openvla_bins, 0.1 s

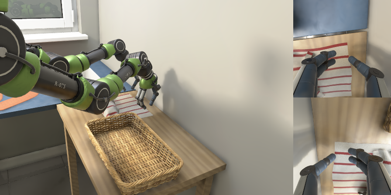R 3 31 1164, -5 90 43, -78 23 -58, 30, tips 0 -24 145, 12 23 146, -12 23 146. L -100 -56 1339, -6 90 43, 95 -7 29, 30, tips 0 24 145, 12 -23 147, -12 -23 146. Base. Camera 1389, 5 -90 -43

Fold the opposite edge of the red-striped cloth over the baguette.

128 128 128 128 128 128 62 128 128 128 128 128 128 128 128 128 128 128 128 128 128 128 62 128 128 128 128 128 128 128 128 128 128 128 128
